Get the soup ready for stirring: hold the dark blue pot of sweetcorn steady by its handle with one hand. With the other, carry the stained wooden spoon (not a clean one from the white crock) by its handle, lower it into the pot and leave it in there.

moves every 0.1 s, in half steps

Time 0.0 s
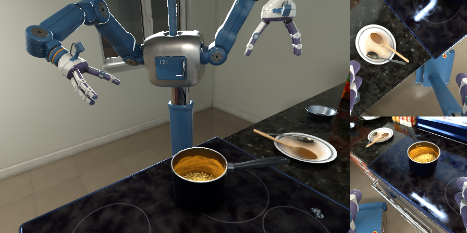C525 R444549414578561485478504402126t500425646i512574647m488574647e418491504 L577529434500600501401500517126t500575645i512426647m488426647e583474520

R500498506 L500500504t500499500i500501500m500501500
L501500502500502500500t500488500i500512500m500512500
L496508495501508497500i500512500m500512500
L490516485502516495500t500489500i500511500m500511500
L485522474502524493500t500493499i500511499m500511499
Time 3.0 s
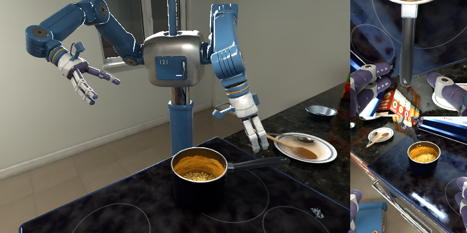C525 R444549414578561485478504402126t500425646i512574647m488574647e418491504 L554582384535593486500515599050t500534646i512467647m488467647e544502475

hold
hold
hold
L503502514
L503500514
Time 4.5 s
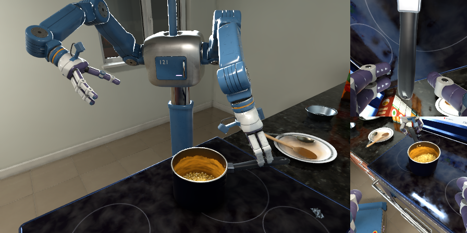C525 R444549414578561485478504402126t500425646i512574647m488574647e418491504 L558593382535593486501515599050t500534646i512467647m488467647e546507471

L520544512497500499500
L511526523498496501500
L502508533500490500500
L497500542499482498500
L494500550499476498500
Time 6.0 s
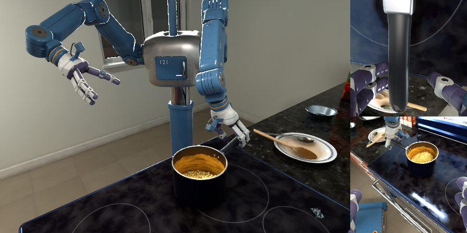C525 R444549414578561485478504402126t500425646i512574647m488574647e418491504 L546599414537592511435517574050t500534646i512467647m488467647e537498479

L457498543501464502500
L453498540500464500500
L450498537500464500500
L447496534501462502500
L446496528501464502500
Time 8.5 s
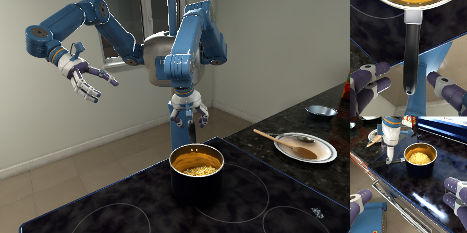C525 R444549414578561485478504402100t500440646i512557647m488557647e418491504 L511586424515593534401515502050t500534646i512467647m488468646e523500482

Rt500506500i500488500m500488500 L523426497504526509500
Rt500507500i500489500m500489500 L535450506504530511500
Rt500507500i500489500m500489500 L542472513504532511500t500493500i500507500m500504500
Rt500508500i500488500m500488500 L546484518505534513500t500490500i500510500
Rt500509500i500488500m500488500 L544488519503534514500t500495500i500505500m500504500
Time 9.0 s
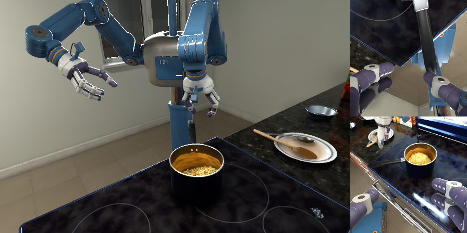C525 R444549414578561485478504402069t500451646i512538647m488538647e418491504 L522574425514593534405503532038t500527646i512473647m488471646e530492485

Rt500509500i500490500m500490500 L544490519501534514500t500495500i500505500m500504500
Rt500509500i500495500m500495500 L544490519501534514500m500504500
Rt500511500i500496500m500496500 L544492519499532513500m500504500
R502498506498500501500t500511500 L542492520497532514500m500501500
R509502505496496500500t500506499i500493499m500493499 L543494522498532516500t500495499i500504499m500502500
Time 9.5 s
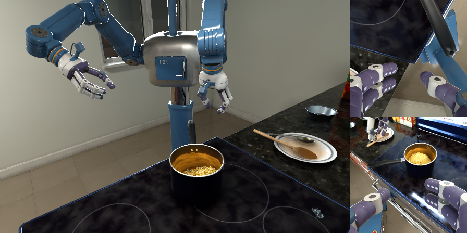C525 R444549414578561485479503402046t500467646i512530647m488530647e418491504 L533572429511595529420491559031t500524646i512477647m488475646e539485490

R515506505491490499500t500504500i500499500m500499500 L543496522500534515500t500499500i500501500m500502500
R526512505484482498500t500502500 L543498522499534513500t500501500
R532518505480476497500 L542500520497532514500
R535520506478472498500 L545504521497532514500i500499500
R537520507477472496500 L545508521499534513500
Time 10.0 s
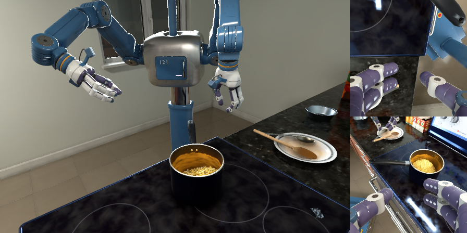C525 R450553414581558491496490401042t500469646i512528647m488528647e421494501 L543573433506597525441483579029t500524645i512478647m488477646e551479496

R540520508477472496500 L545510521499534513500
R538520509477472496500 L543512522499532513500
R538518509474472495500 L543516522499532513500
R540520508474472495500 L545518521499532513500
R540520508476474494500 L544518519499532513500
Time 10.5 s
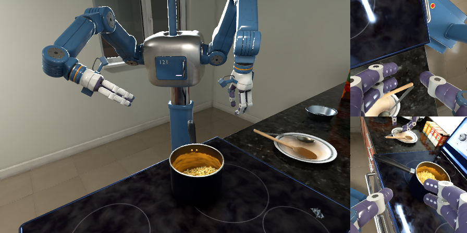C525 R462559415585553502523466409042t500469646i512529647m488529647e426499495 L555578438500597523473478594030t500524645i512477646m488477646e566479499

R540522510476474494500 L545520521501534513500
R539520512476474494500 L545522521500534511500
R540524514476474494500 L547522520501534513500
R540522514477474496500 L547522520501532513500
R542524513477474496500 L547522520501532513500
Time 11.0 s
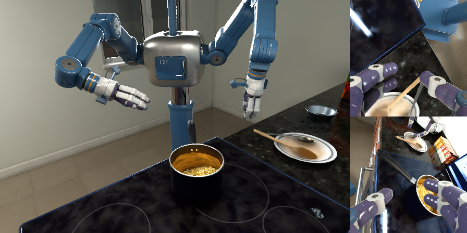C525 R472564416585551511542446427042t500469646i512529647m488529647e432505491 L566584442495597523507477597030t500524645i512477646m488477646e584484501

R543524515477474496500 L547522522501532513500
R542526518477474496500 L547522522501532513500
R544528519477474496500 L550522523501532513500
R544532519479474495500 L549520526500532511500
R545538521481474495500 L549520526500532511500
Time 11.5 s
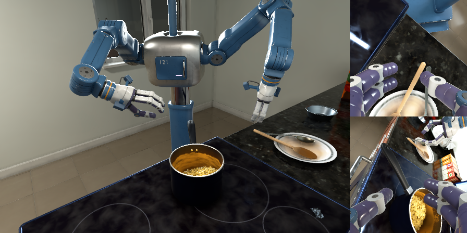C525 R483571417583552520555430454042t500469646i512529647m488529647e439511487 L577591446490596525539480590030t500524645i512477646m488477646e601493504

R548546524481474495500 L550522528501534513500
R547556527481476495500 L549522526503532512500
R549564530483476496500 L547520527502530510500
R544568534488478496500 L540516525499526509500
R536562535494484496500 L533512523501520508500
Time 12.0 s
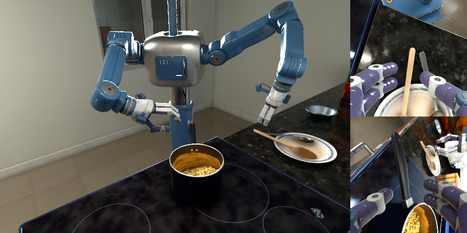C525 R495584418580554528559422482042t500469646i512529647m488529647e446521483 L588597450487595528564487576030t500524645i512477646m488477646e614505509

R525552535497490497500 L524508523502514506500
R513536533501494497500 L516504519501508502500
R505522530
hold
R499512530506500500500
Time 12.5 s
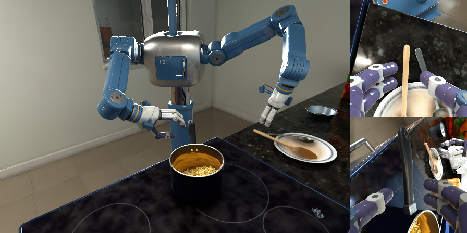C525 R498589419579554529559420487042t500469646i512529647m488529647e449526482 L590599451487595529568487572030t500524645i512477646m488477646e616509510

R499512530
hold
R502514532 L506500515t500499500
R511520534 L507514517t500496499i500503500m500502500
R524526538506498500500 L508530516501500502500t500499500i500501500m500499500
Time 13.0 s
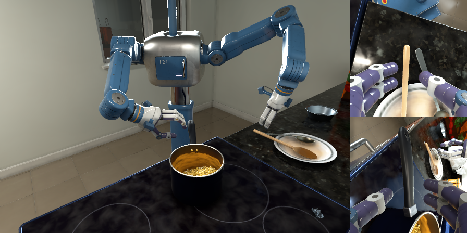C525 R499590420579554529559420488042t500469646i512529647m488529647e449526482 L590601451487595529568487572027t500522645i512478646m488478646e616509510

R538534541506496500500 L508544516501498502500t500497499i500503499m500502500
R542536541504496500500 L509548518t500501500i500499500m500500501
R540534540 L507542519i500499500
R532528537 L506534519
R522520534 L503524518
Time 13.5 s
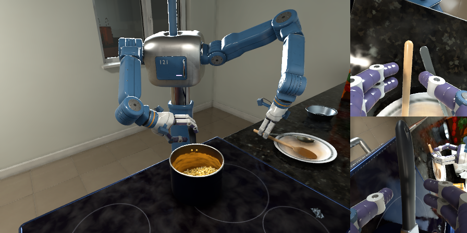C525 R509597424578554531559420489042t500469646i512529647m488529647e455528483 L590614452486595529568488572028t500523645i512478646m488477647e616513506

R514516531 L503516518
R508510525 L505504517
R503508523 L506498515
hold
Rt500505500i500494500m500494500 Lt500496500i500504500m500506499
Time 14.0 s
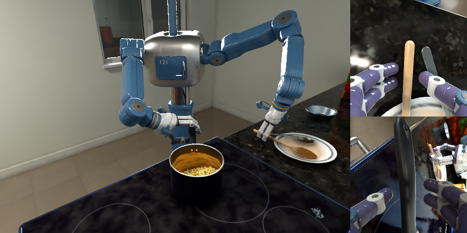C525 R511598424578554531559420489042t500469646i512529647m488529647e457529483 L590616452486595529568488573028t500523645i512478646m488477647e616514505

hold
Rt500505500m500494500 Lm500506500
Rt500505500i500494500m500494500 Lt500496500i500504500m500505500
Rt500505500i500494500m500494500 Li500504500m500505500
Rt500505500i500494500m500494500 Lt500496501i500504501m500505500
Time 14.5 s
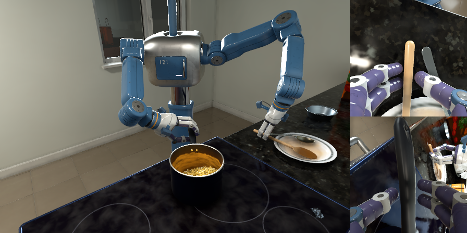C525 R511598424578554531559420489024t500478646i512519647m488519647e456529483 L590616452486595529568488573014t500517645i512484646m488486647e616514505

Rt500505500i500494500m500494500 Lt500496500i500504500m500505500
Rt500505500i500494500m500494500 Lt500496500i500505500m500505500
Rt500505500i500494500m500499500 Lt500500499i500505500m500501500
Rt500506498i500495498m500494498 Lt500501500i500505500m500500499
Rt500516493i500488494m500487494 Lt500493498i500504499m500506498
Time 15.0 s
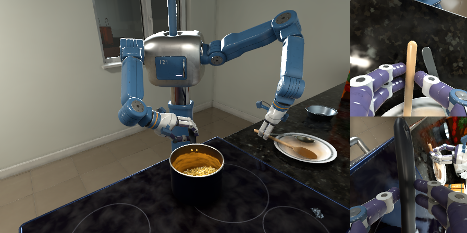C525 R511598424578554531559420489017t500482646i512515647m488516647e456529483 L590616452486595529568488573010t500516646i512489647m488488647e616514505

Rt500524488i500481491m500479491 Lt500482493i500510495m500514494
Rt500526486i500480491m500479490 Lt500474487i500516491m500520491
Rm500478491 Lt500474486i500518490m500521490
Rm500479491 L506490515i500519491
L506474515m500522490
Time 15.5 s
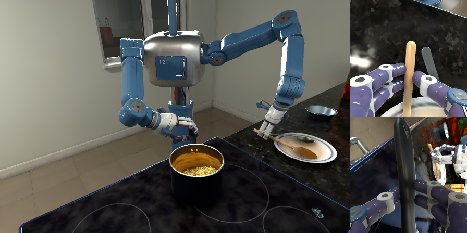C525 R511598424579554531559420489014t500483645i512513646m488515646e456529483 L590615452486595529568488573006t500513645i512489646m488490647e616514505

L506456515
L507440517
L507434517
L508444516
L508462516
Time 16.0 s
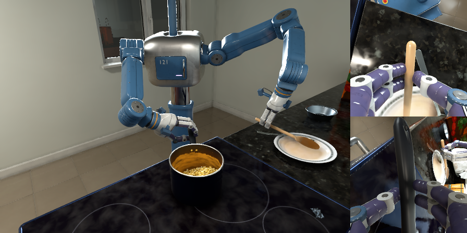C525 R511598424579553531559420489014t500483645i512513646m488515646e456529483 L590602452486595528568488572006t500513645i512489646m488490647e618512511

L507480517
hold
hold
L508496516
hold
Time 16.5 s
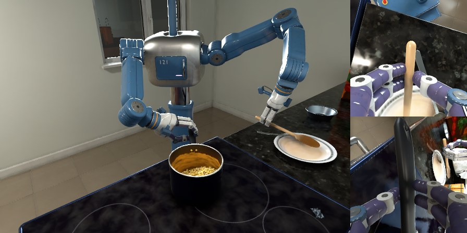C525 R511598424579554531559420489014t500483645i512513646m488515646e456529483 L590601452486595529568488572006t500513645i512489646m488490647e618512512

L508492514500500500500
L508486510500506500500
L506476504501514497500
L502466495503524497500
L497456486502530495500
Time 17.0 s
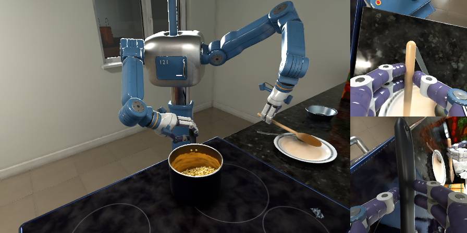C525 R511598424579554531559420489014t500483645i512513646m488514646e456529483 L590597450491595530575487565006t500513645i512489646m488490647e613505509

L490456480502532495500
L486456475502536495500
L482458471502536495500
L480462471502536495500
L480464471502536495500
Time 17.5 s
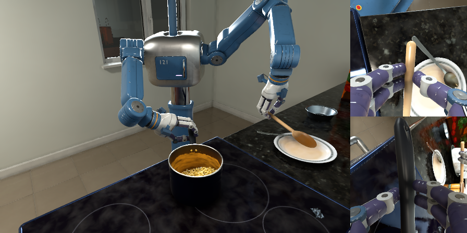C525 R511598424579554531559420489014t500483645i512513646m488514646e456529483 L585585440508594533592481533006t500513645i512490646m488490647e593492498

L478466472502534495500t500476487i500518491m500522488
L477468470502534495500
L477470468502536495500
Ri500482493 L477472470502536495500
L477472470502536495500
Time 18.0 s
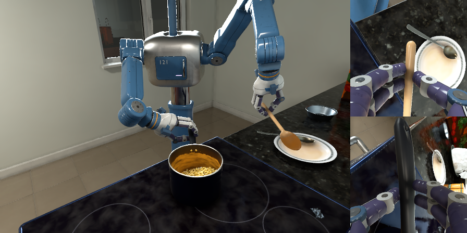C525 R511598424579554531559420489014t500483645i512513646m488514646e456529483 L579578430523592530597475501006t500513645i512490646m488490647e574487491

L477474470505536496500
L478476472505536496500
L480478471503536497500
L480478471503534497500
L481478473503534497500
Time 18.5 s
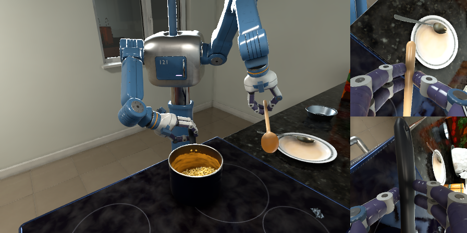C525 R511598424579554531559420489014t500483645i512513646m488514646e456529483 L573572421536590525591473468006t500513645i512490646m488490647e560487487

L483480474503536497500
L483482474503536497500
L483484474506536498500
L485484474504536499500
L485486474504536499500
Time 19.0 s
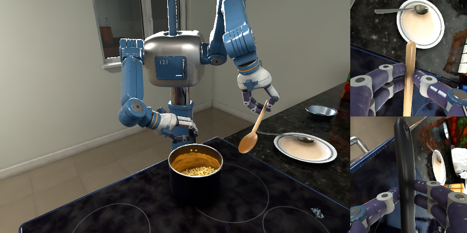C525 R511598424579554531559420489014t500483645i512513646m488514646e456529483 L568568412545588515574473438006t500513645i512490646m488490647e552488485

L485486474504536499500
L485488474504536499500
L488488475504536499500
L488488475504536500500
L488490475503536501500
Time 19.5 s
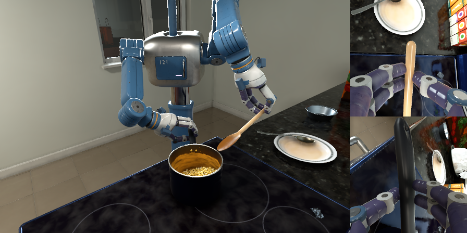C525 R511598424579554531559420489014t500483645i512513646m488514646e456529483 L564565403548587503549476416006t500513645i512490646m488490647e547490484

L488490475502538499500
L488490475502538499500
L487488473501536497500
L489488472501536497500
L488488470500536496500
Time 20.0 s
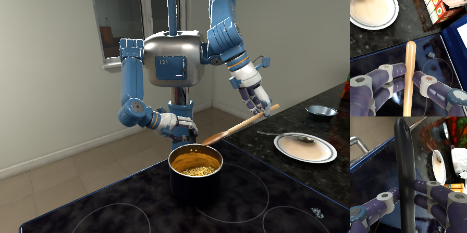C525 R511598424579554531559420489014t500483645i512513646m488514646e456529483 L560563394549587488517478404006t500513645i512490646m488490647e544490484

L486488471500536494500
L484488470499536492500
L479490468498536490500
L473498470497534486500
L462514474497530482500
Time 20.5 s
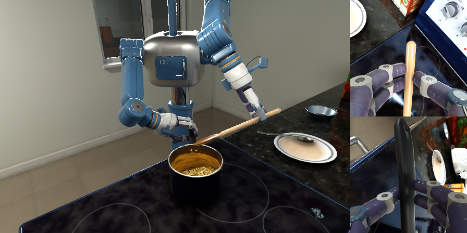C525 R511598424579554531559420489014t500483645i512513646m488514646e456529483 L554562383551581472484477404006t500513645i512490646m488490647e540492483

L451532481496524480500
L448550495496514480500
L448560505497506482500
L455556511499502487500
L464550512500502494500
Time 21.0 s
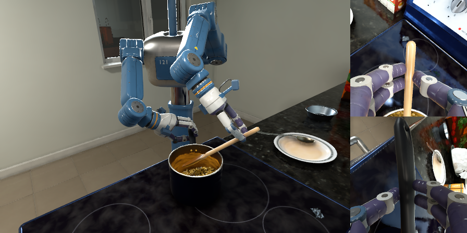C525 R511598424579554531559420489014t500483645i512513646m488514646e456529483 L542575381560572466471480406006t500513645i512490646m488490647e527501479

L473546513i500517492m500523488
L480540510
L487532510
L490526508
L495522509499500503500
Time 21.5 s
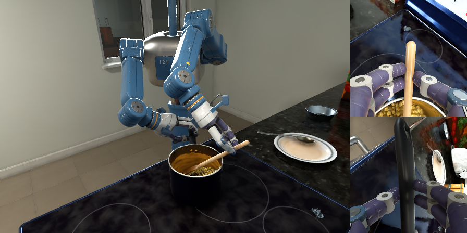C525 R511598424579554531559420489014t500483645i512513646m488514646e456529483 L537585382561572466471480406006t500513645i512490646m488490647e523507477

L497516508
L498508507
hold
hold
Lt500477488m500522488
